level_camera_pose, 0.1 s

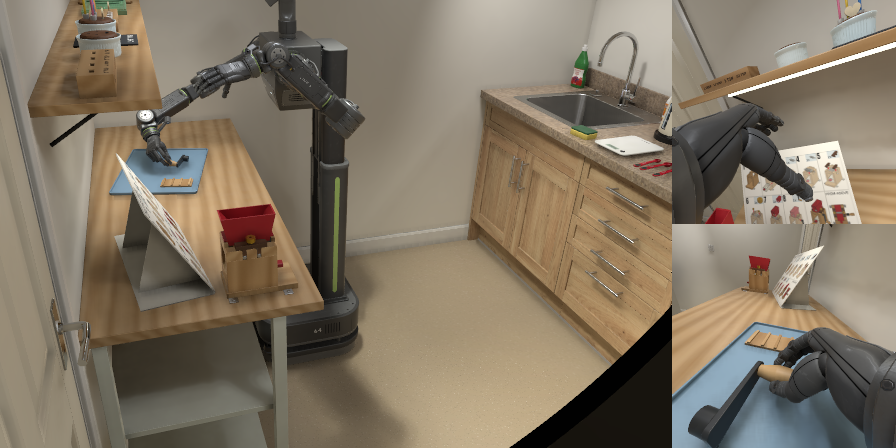R -603 883 2129, 58 80 -17, -5 -18 -98, 17, tips 12 23 104, 20 52 105, 6 53 105, -8 34 50, -18 34 45. L -331 474 1657, -61 79 7, 61 42 67, 81, tips 13 10 103, 18 -89 104, 3 -90 105, -11 -90 102, -24 -88 86. Base. Camera 924, 1 47 88, 100 -2 0
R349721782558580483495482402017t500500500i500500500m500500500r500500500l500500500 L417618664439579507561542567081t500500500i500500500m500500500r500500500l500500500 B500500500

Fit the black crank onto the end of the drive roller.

R349705782558579483495482402003t505524492i497487495m499489496r500500498l500501498 L417618664439579506561542567081
